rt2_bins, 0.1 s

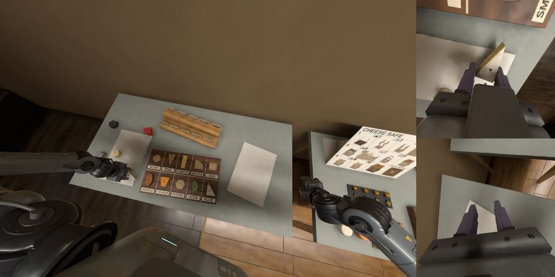R 408 -374 215, 49 -17 -86, -77 -54 -34, 36. L 132 492 43, 0 0 -100, -98 -19 0, 41. Base. Head 22 69. Camera 212 21 865, 34 13 -93, 37 -93 0

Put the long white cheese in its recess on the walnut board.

0 128 128 128 128 128 128 157 146 121 131 128 128 110 152 128 128 128 128 128
